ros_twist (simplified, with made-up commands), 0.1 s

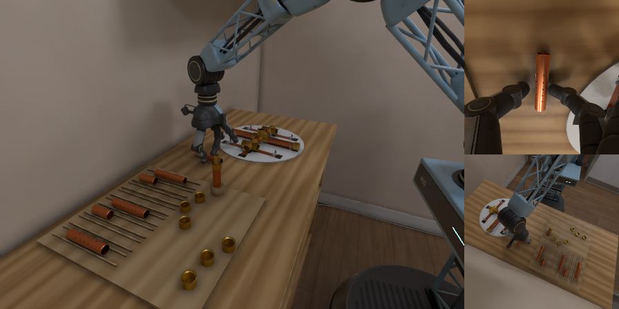R 793 -91 29, 0 0 -100, -26 -97 0, 29, tips 0 -32 175, 30 123 159, 0 21 177, -30 122 159. Base. Camera 498 631 437, 25 -85 -47, -96 -29 1

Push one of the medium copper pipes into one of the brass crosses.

twist: {linear: {x: -0.001, y: -0.001, z: -0.007}, angular: {x: 0.00, y: 0.00, z: 0.00}}
gripper: {position: 0.029}
thumb: {thumb_x: 0.000, thumb_y: 0.016, thumb_z: -0.005}
index: {index_x: 0.000, index_y: -0.022, index_z: 0.024}
middle: {middle_x: 0.000, middle_y: -0.054, middle_z: -0.013}
ring: {ring_x: 0.000, ring_y: -0.028, ring_z: 0.021}
cmd_vel: {linear: {x: 0.000, y: 0.000}, angular: {z: 0.00}}
